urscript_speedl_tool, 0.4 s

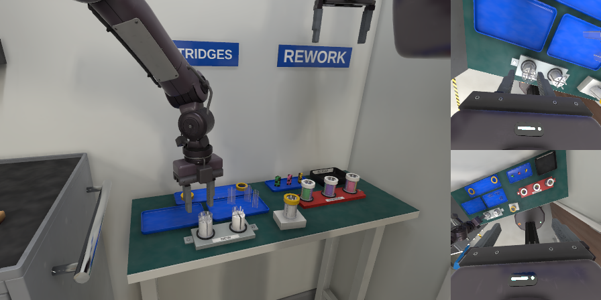R 286 -57 683, 0 100 0, 100 0 8, 110. L -59 342 538, 1 100 -2, 87 0 50, 48. Base. Camera 439, 1 34 94, 100 -2 0

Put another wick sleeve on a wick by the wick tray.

speedl(in_tool([0.000, 0.000, 0.000, 0.00, 0.00, 0.00]), a=5) # right
rq_move(0) # right
speedl(in_tool([-0.016, 0.012, -0.001, 0.02, 0.03, 1.15]), a=5) # left
rq_move(144) # left
set_base([0.000, 0.000, 0.000])
